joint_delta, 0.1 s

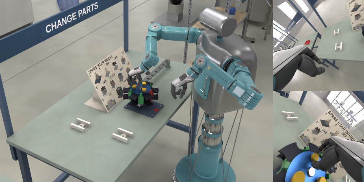R joints 97 30 -103 106 54 -90 112, 518 -155 161, 0 0 -100, 84 -54 0, 19, tips 14 23 123, 17 69 125, 6 44 64. L joints 114 76 -81 132 82 -87 56, 402 300 347, 0 0 -100, -100 0 0, 6, tips 15 -32 124, 16 -62 125, 6 -44 74. Torso joints 371. Base. Camera 1003 1709 1348, -22 -81 -54, -97 25 1

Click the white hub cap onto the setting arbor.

R501500501500501499499503t501498501i499503500m500498507 L500500500500500500500501t500500500i500500500m500500499 B500500500
